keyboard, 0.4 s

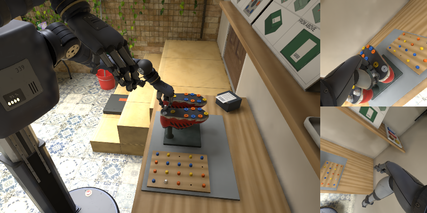R -105 231 414, 0 100 0, 89 0 -45, 96, tips 15 -12 123, 21 106 124, 4 106 125, -13 107 122, -28 104 102. L 27 627 812, 0 100 0, -96 0 27, 2, tips 15 -35 123, 16 -60 125, 7 -45 64, -10 -41 57, -22 -42 52. Base. Camera 843, 0 61 79, 100 0 0

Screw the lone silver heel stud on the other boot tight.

L> d1 e14 x2 index 0 1 0 middle 0 -1 -1
